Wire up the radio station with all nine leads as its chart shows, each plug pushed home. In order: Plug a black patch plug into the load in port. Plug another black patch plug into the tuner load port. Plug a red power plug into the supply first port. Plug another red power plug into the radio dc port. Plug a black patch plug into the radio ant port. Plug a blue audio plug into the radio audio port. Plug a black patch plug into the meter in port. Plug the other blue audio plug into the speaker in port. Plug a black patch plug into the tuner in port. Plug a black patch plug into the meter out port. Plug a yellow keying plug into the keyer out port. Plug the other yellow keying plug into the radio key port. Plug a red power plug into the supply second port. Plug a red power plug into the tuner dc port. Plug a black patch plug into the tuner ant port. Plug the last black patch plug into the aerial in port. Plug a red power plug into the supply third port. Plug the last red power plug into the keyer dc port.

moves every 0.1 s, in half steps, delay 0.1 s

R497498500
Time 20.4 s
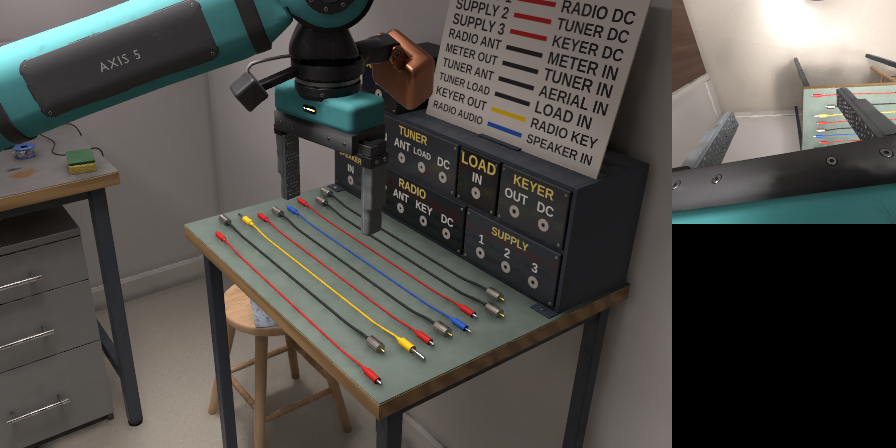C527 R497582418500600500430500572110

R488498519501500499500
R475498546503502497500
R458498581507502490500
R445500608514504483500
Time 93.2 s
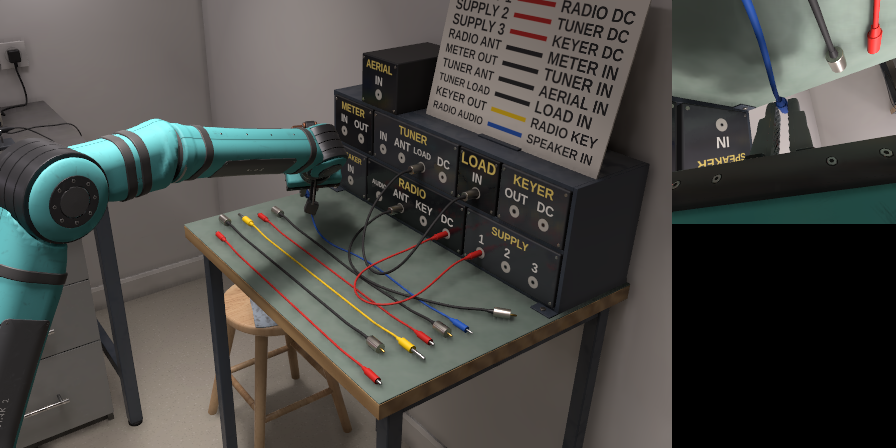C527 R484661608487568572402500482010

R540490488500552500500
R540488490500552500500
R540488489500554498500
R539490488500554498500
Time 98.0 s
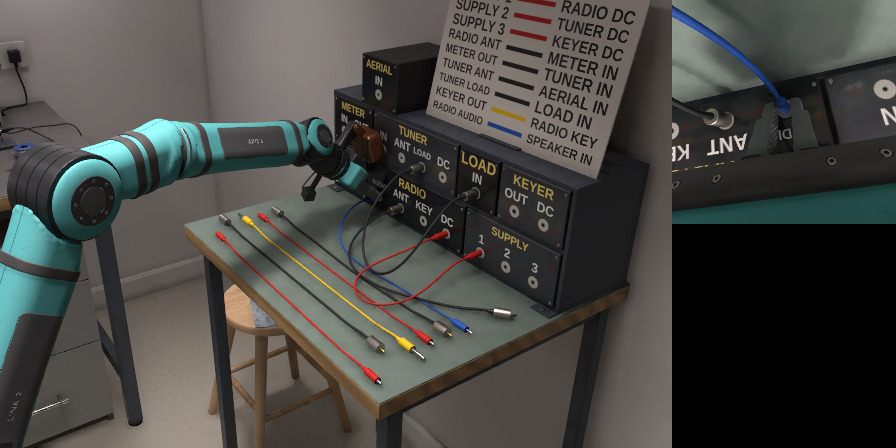C527 R521664608560569540444501583027

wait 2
R492480490501502498500
R482454480504504498500
R478422461504508498500
R483396443501514498500
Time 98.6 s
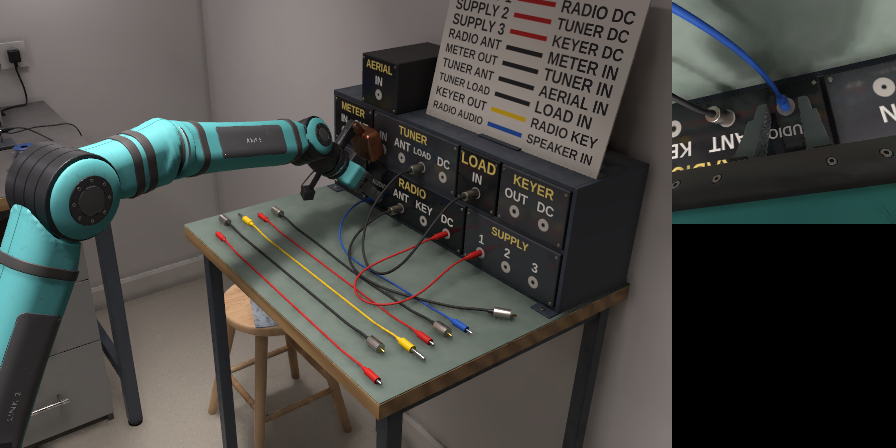C527 R520662607561569540445500583031

R500384426500524500500
R519376417500530500500
R535380409500538500500
R545386402501542498500
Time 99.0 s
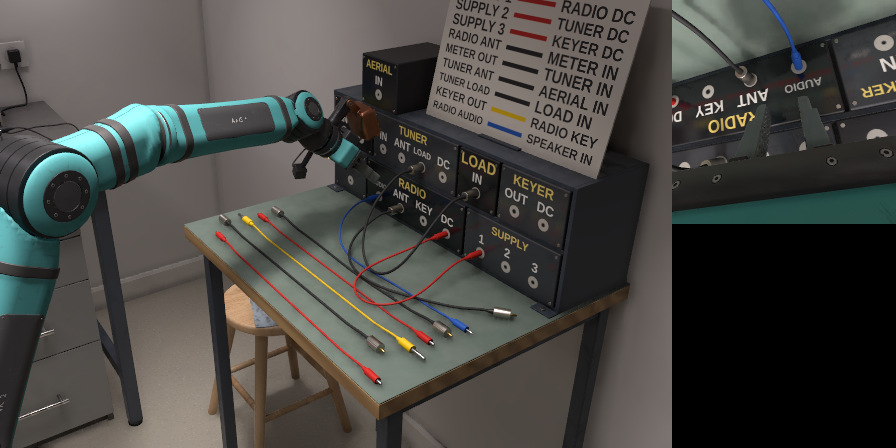C527 R519646597565568534453500588031

R553408392498546499500
R557432385499550497500
R559456380499552497500
R559478379501552498500
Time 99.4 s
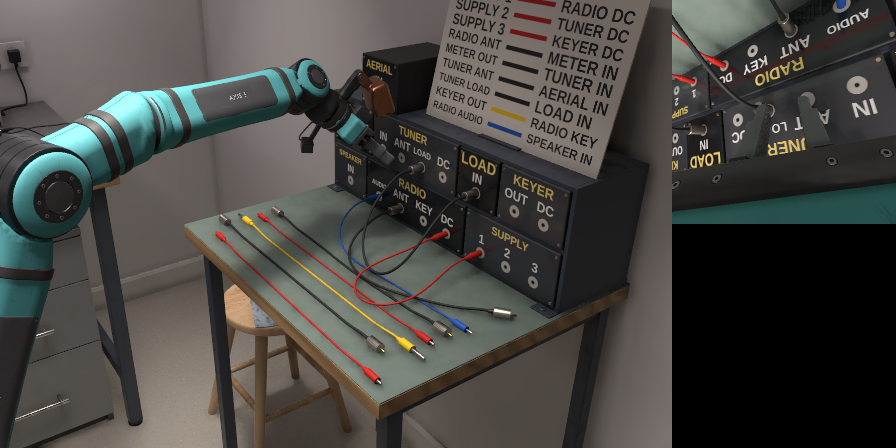C527 R526630582571568519475500597031

R558490377500552498500
R557496376500552500500
R556498377498554500500
R556500377498554500500
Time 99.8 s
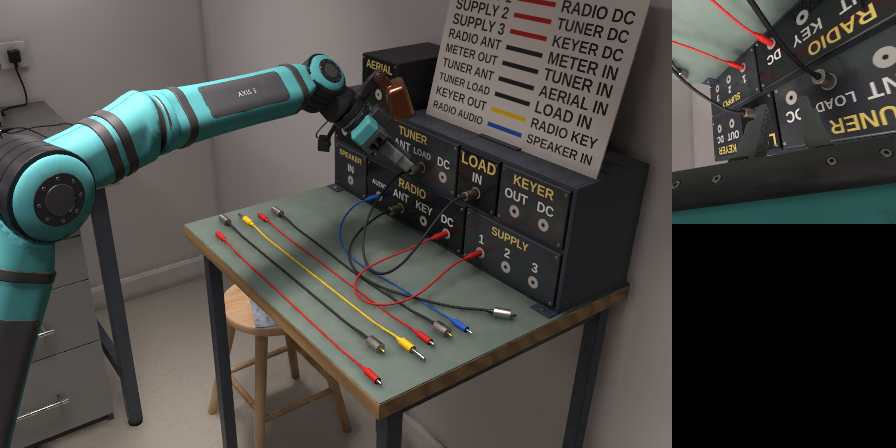C527 R535628564574567499502500600031

R556500379498554498500
R555500378500554498500
R554504379500554498500
R555510378499554498500
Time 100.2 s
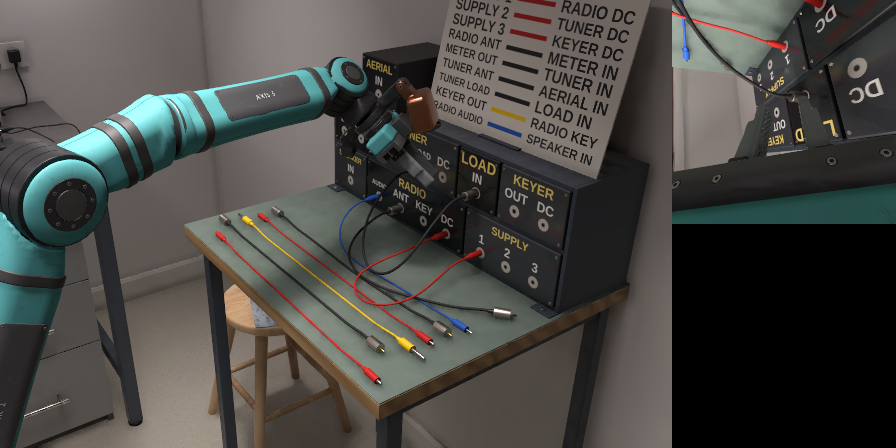C527 R544628545571567478530500596031

R552520381499552498500
R552528380497552499500
R545534392498546501500
R540534407498540501500
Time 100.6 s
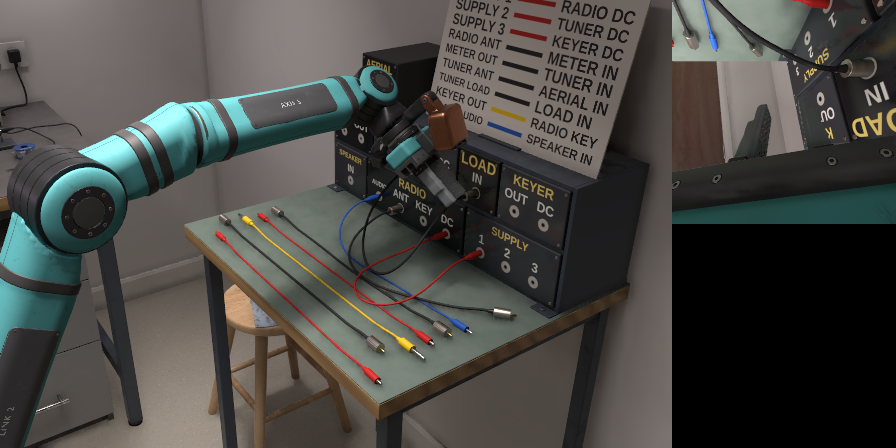C527 R552630527562567460555499584031

R528526434500530500500
hold
hold
hold
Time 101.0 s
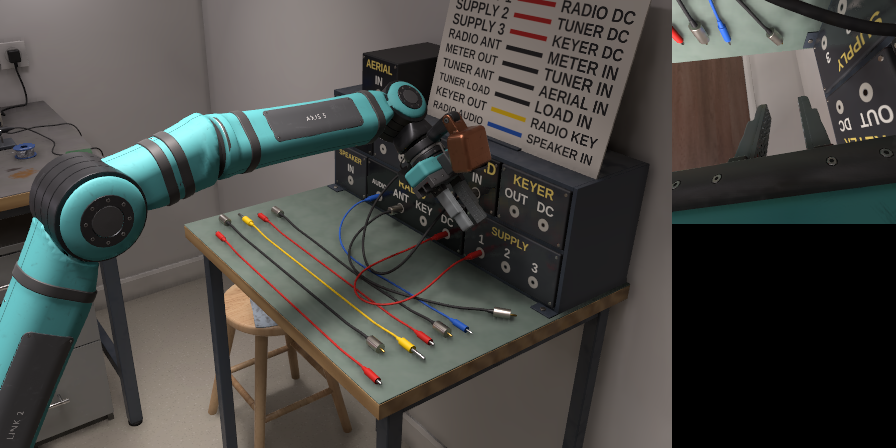C527 R558635515554567449569500572031

hold
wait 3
R497500500
hold
hold
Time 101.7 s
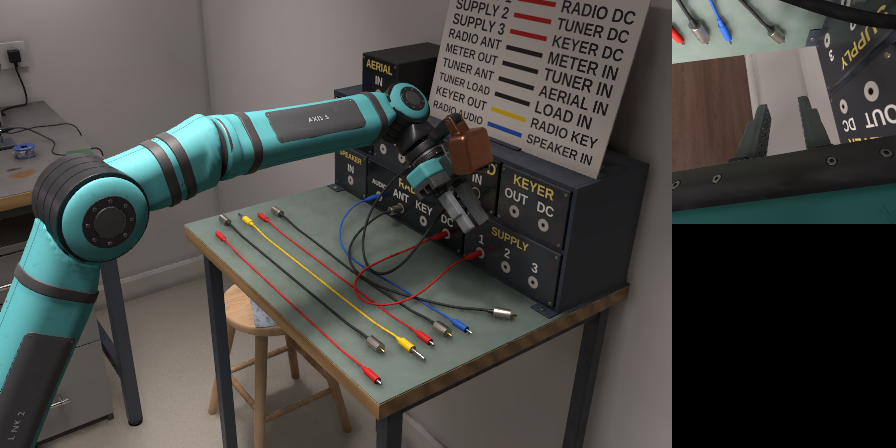C527 R558635514553567448570500571031

hold
R500496497500498500495
R507500490500488500500
R516504479500476500500
